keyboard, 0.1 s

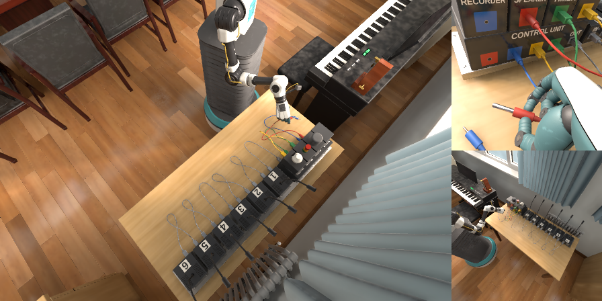R 375 1138 619, 44 90 -1, -4 0 -100, 1, tips 17 34 107, 19 55 108, 6 45 63, -10 43 56, -22 42 51. Base. Camera 1199, 0 94 35, 100 0 0

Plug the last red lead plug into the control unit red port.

> d5 f2 s5 e6 x1
